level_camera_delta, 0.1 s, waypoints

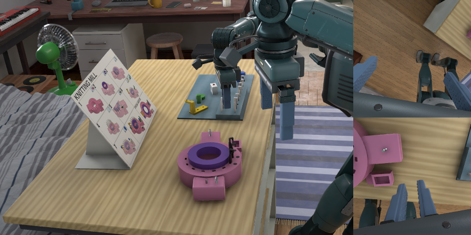R 91 665 1353, -2 100 0, -7 0 100, 18. L 138 413 766, 0 100 0, -11 0 99, 110. Base. Camera 800, -5 46 89, 100 10 0

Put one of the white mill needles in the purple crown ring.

R500500550501511501500 L499500501 B500500500
